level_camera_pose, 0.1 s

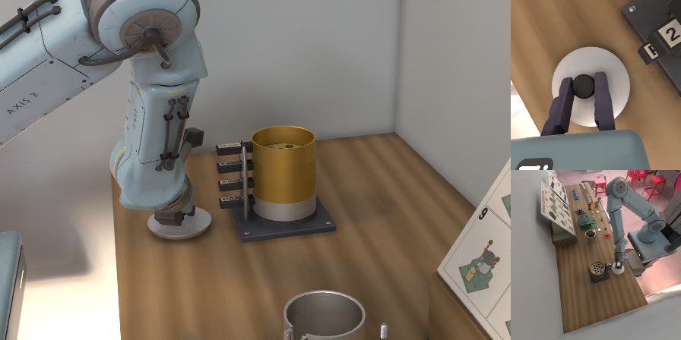R -124 519 1022, 16 68 72, 98 0 -21, 25. Camera 552, -1 41 91, 100 3 0
R469630506516568572598500479025

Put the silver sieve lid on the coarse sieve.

R469624506516568572598500479000
